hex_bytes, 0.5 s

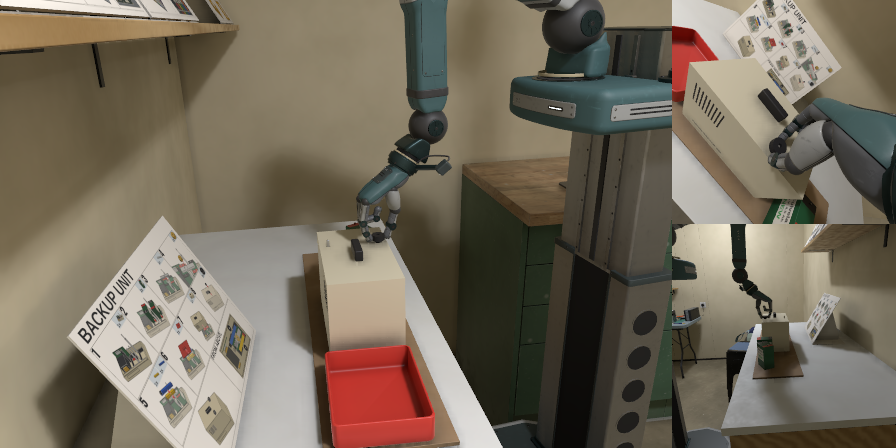R 66 402 1019, -1 100 2, -95 0 -31, 12, tips 15 28 124, 15 66 125, 7 44 69. Camera 587, -2 35 94, 100 5 0

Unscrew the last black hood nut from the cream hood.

800800800800800800FFF7C88927E082977D7D7800800800
